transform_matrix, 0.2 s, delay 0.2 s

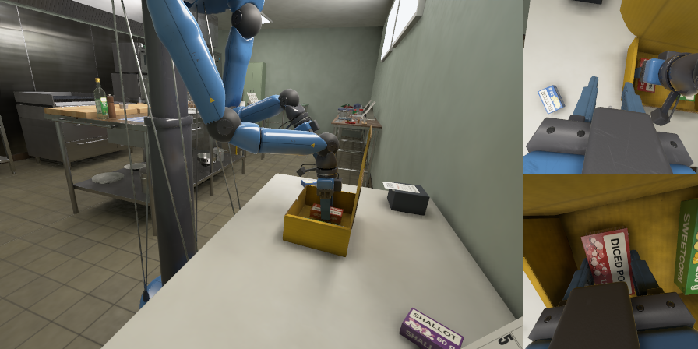R 488 43 23, 14 0 -99, 3 -100 1, 56. L 417 163 185, 59 0 -81, 1 -100 0, 38. Base. Camera 577 -750 400, -37 87 -32, 91 40 5
right matrix: 0.990 0.026 0.140 0.488 0.026 -1.000 -0.003 0.043 0.140 0.006 -0.990 0.023; gripper: 0.056
left matrix: 0.809 0.009 0.587 0.417 0.009 -1.000 0.003 0.163 0.587 0.002 -0.809 0.185; gripper: 0.038
base: 0.000 0.000 0.000

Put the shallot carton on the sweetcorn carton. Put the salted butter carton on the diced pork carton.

right matrix: 0.990 0.025 0.140 0.489 0.026 -1.000 -0.003 0.043 0.140 0.006 -0.990 0.023; gripper: 0.068
left matrix: 0.808 0.007 0.589 0.417 0.008 -1.000 0.001 0.163 0.589 0.004 -0.808 0.184
